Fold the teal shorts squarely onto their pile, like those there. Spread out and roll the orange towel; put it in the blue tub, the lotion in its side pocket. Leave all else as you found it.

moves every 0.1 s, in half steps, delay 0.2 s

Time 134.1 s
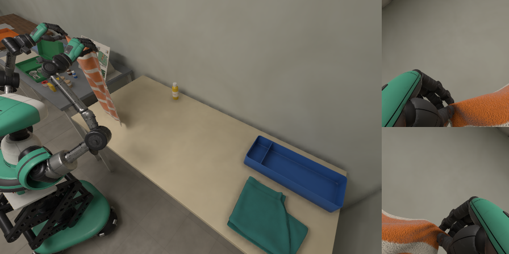C547 R385598466541551576523414545000t518546621i521562627m501557625r487550622l472552609e399662383 L334597502560551562465586463000t519453621i523438627m504445624r488449622l473447609e237651483

hold
hold
hold
hold
hold
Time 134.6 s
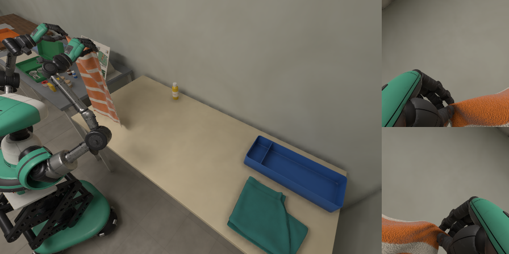C547 R385598466540551576523414545000t518546621i521562627m501557625r487550622l472552609e399662383 L334597502560551562465586464000t519453621i523438627m504445624r488449622l473447609e237652483

hold
hold
hold
L500498500
hold
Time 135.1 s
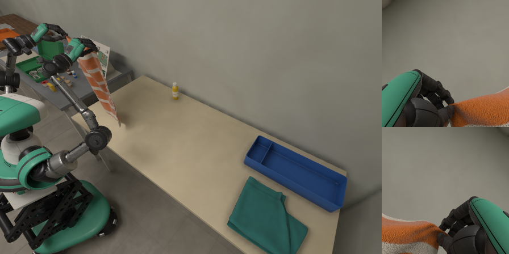C547 R385598466540551576523414545000t518546621i521562627m501557625r487550622l472552609e399662383 L334597502560551562465586463000t519453621i523438627m504445624r488449622l473447609e237652483

hold
hold
hold
hold
hold
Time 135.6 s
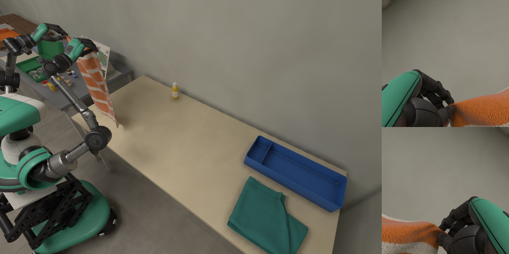C547 R385598466540551576523414545000t518546621i521562627m501557625r487550622l472552609e399662383 L334597502560551562465586463000t519453621i523438627m504445624r488449622l473447609e237651483

hold
hold
hold
hold
hold
